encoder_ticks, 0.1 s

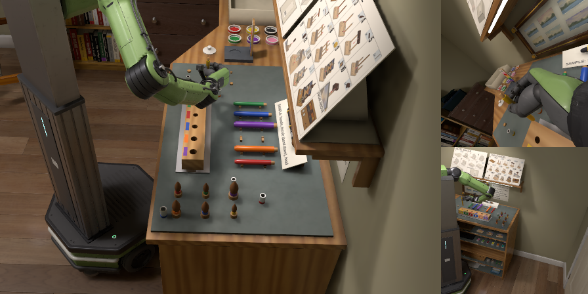R joints -42 59 101 29 126, 348 -290 989, 28 92 -27, 95 -31 -9, 7, tips 16 35 124, 24 57 125, 6 57 125, -10 43 56. Torso joints 826. Base. Camera -595 -1321 1972, 50 51 -70, 74 -68 4
1568,2716,3193,2383,3479,7,16,35,124,24,57,125,6,57,125,-10,43,56,826,0,0,2048

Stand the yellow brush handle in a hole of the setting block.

1550,2657,3153,2501,3422,0,18,51,118,22,49,122,6,51,122,-10,43,56,826,0,0,2048
